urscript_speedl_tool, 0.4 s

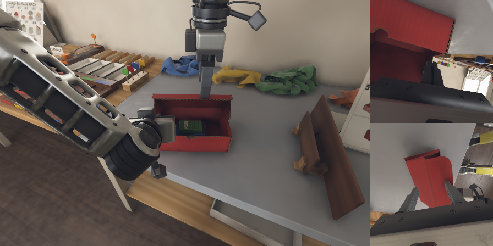R 45 186 355, 0 100 0, -2 0 -100, 66. L -77 282 345, 0 42 91, -100 5 -2, 2. Base. Head 2 41. Camera 379, 0 66 76, 100 0 0

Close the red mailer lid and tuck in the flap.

speedl(in_tool([0.000, 0.007, 0.072, 0.00, 0.00, 0.00]), a=5) # right
rq_move(101) # right
speedl(in_tool([0.000, 0.000, 0.000, 0.00, 0.00, 0.00]), a=5) # left
rq_move(247) # left
set_base([0.000, 0.000, 0.000])
set_head([0.00, 0.00])
